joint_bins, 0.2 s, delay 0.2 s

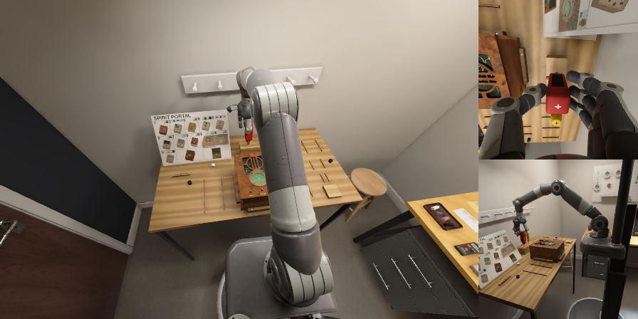R joints -8 45 -7 67 -18 77 -23, 752 39 207, 5 -2 -100, 100 5 5, 39, tips 0 -33 176, 30 24 178, 0 30 179, -30 29 179. Torso joints 858. Base. Head -5 50. Camera 16 150 822, 63 -6 -77, -9 -100 0

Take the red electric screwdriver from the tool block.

128 128 128 128 128 128 128 33 128 131 126 128 126 127 128 124 126 128 126 127 128 128 128 128 128 128
